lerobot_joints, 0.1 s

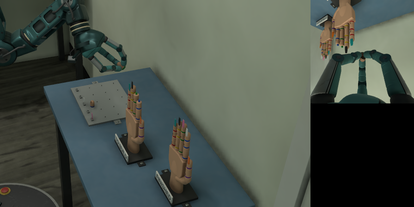R joints -27 4 128 -38 -110 -51, 485 110 293, 73 21 -66, 12 90 43, 8, tips 0 -11 150, 11 6 151, -11 7 151. Torso joints 811. Base. Camera 905 -1133 1088, -19 79 -58, 96 27 5
{"j1.pos": -26.8, "j2.pos": 3.7, "j3.pos": 127.8, "j4.pos": -38.3, "j5.pos": -109.6, "j6.pos": -51.2, "grip.pos": 5, "thumb_x.pos": 0.0, "thumb_y.pos": -11.0, "thumb_z.pos": 150.1, "index_x.pos": 11.0, "index_y.pos": 6.3, "index_z.pos": 151.1, "middle_x.pos": -11.4, "middle_y.pos": 6.6, "middle_z.pos": 151.1, "t1.pos": 811.1, "forward.pos": 0.0, "left.pos": 0.0, "turn_left.pos": 0.0}

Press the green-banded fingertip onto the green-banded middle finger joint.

{"j1.pos": -23.6, "j2.pos": 12.3, "j3.pos": 122.5, "j4.pos": -45.7, "j5.pos": -109.7, "j6.pos": -76.6, "grip.pos": 34, "thumb_x.pos": 0.0, "thumb_y.pos": 25.0, "thumb_z.pos": 121.1, "index_x.pos": -33.0, "index_y.pos": -18.7, "index_z.pos": 100.1, "middle_x.pos": 32.6, "middle_y.pos": -18.4, "middle_z.pos": 100.1, "t1.pos": 811.1, "forward.pos": 0.2, "left.pos": 0.0, "turn_left.pos": 0.0}
